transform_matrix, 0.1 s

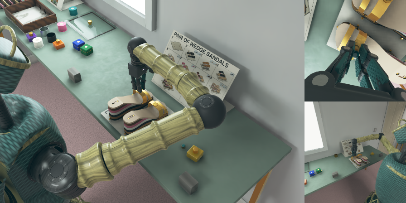R 660 -63 111, 0 1 -100, -100 0 0, 13. Base. Camera -228 -795 1138, 58 42 -70, 59 -81 0
matrix: 0.000 -1.000 0.002 0.660 -1.000 0.000 0.007 -0.063 -0.007 -0.002 -1.000 0.111; gripper: 0.013
base: 0.000 0.000 0.000

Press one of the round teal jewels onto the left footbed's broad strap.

matrix: 0.000 -1.000 0.002 0.659 -1.000 0.000 0.005 -0.064 -0.005 -0.002 -1.000 0.111; gripper: 0.007
